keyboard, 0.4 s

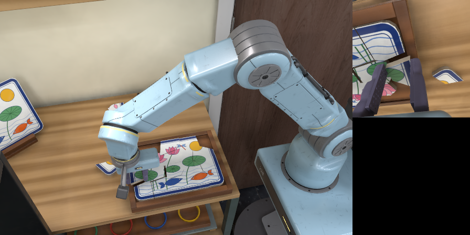R -124 742 485, 0 100 0, -97 0 -23, 34. Base. Camera 1648, 0 73 69, 100 1 0

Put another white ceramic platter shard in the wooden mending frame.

> d4 f7 q1 x5
